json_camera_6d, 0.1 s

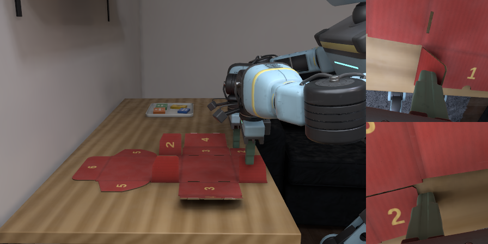R 180 77 1307, 1 95 30, 3 -30 95, 0. L 173 97 1003, 2 91 42, 4 -42 91, 0. Base. Camera 404, -1 -97 -24
{"right": {"position": [0.180, 0.077, 1.307], "rotation": [-0.999, 0.005, 0.032, 0.029, -0.299, 0.954], "gripper": 0.000}, "left": {"position": [0.173, 0.097, 1.003], "rotation": [-0.999, 0.003, 0.041, 0.036, -0.417, 0.908], "gripper": 0.000}, "base": [0.000, 0.000, 0.000]}

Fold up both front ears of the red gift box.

{"right": {"position": [0.180, 0.078, 1.306], "rotation": [-1.000, 0.006, 0.031, 0.028, -0.295, 0.955], "gripper": 0.000}, "left": {"position": [0.174, 0.107, 1.032], "rotation": [-0.999, 0.002, 0.041, 0.034, -0.496, 0.868], "gripper": 0.000}, "base": [0.000, 0.000, 0.000]}
